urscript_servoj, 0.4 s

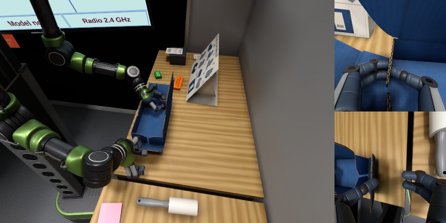R joints 29 -13 109 60 -97 67, 429 -248 104, 39 22 -89, -8 -96 -27, 46, tips 0 -32 130, 12 31 130, -12 31 131. L joints -2 -11 86 66 -53 27, 527 107 26, 78 -15 -60, -20 -98 -2, 0, tips 0 5 127, 12 -8 130, -12 -9 130. Torso joints 780. Base. Camera 506 -600 750, 3 68 -73, 100 -5 0
servoj([0.5128, -0.2340, 1.8996, 1.0451, -1.6984, 1.1757]) # right
rq_move(163) # right
set_thumb([0.000, -0.032, 0.130]) # right
set_index([0.012, 0.031, 0.130]) # right
set_middle([-0.012, 0.031, 0.131]) # right
servoj([-0.0338, -0.1888, 1.4971, 1.1510, -0.9269, 0.4716]) # left
rq_move(255) # left
set_thumb([0.000, 0.005, 0.127]) # left
set_index([0.012, -0.008, 0.130]) # left
set_middle([-0.012, -0.009, 0.130]) # left
set_torso([0.780])
set_base([0.000, 0.000, 0.0000])

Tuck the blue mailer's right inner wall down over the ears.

servoj([0.5635, -0.1616, 1.6318, 1.1772, -1.7463, 1.0045]) # right
rq_move(162) # right
set_thumb([0.000, -0.031, 0.130]) # right
set_middle([-0.012, 0.030, 0.130]) # right
servoj([-0.0305, -0.1861, 1.4520, 1.2186, -0.9067, 0.3767]) # left
set_thumb([0.000, -0.010, 0.116]) # left
set_index([0.012, 0.006, 0.121]) # left
set_middle([-0.012, 0.006, 0.121]) # left
